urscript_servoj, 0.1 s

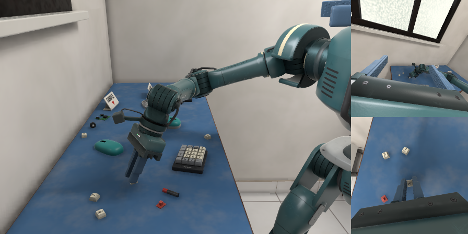R joints 60 45 -60 94 -129 80 44, 581 -255 40, 44 -2 -90, -4 -100 0, 16. L joints 61 38 -14 130 -108 68 23, 428 96 431, 62 -78 -7, -78 -62 3, 110. Torso joints 355. Base. Camera 782 311 444, -46 -80 -38, -86 51 0
servoj([1.0459, 0.7815, -1.0392, 1.6420, -2.2475, 1.4047, 0.7754]) # right
rq_move(217) # right
servoj([1.0642, 0.6615, -0.2493, 2.2713, -1.8821, 1.1835, 0.3937]) # left
rq_move(0) # left
set_torso([0.355])
set_base([0.000, 0.000, 0.0000])

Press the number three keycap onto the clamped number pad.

servoj([1.0857, 0.8416, -0.9964, 1.7303, -2.2111, 1.5142, 0.8564]) # right
rq_move(222) # right
servoj([1.0653, 0.6611, -0.2500, 2.2718, -1.8827, 1.1842, 0.3948]) # left
